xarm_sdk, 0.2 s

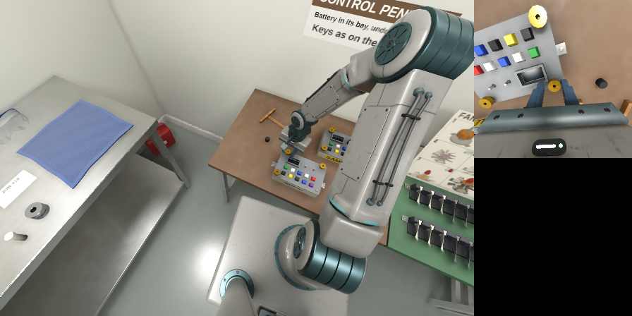R 456 100 64, 0 0 -100, 31 95 0, 33. Base. Camera -16 172 786, 45 16 -88, 33 -94 0
arm.set_servo_cartesian([455.9, 100.1, 64.1, 179.9, 0.2, 162.0])
arm.set_gripper_position(258)
base.move(0.0, 0.0, 0.0)

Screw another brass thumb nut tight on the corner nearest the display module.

arm.set_servo_cartesian([455.8, 100.1, 64.2, 179.9, 0.1, 190.0])
base.move(-0.1, 0.0, 0.0)
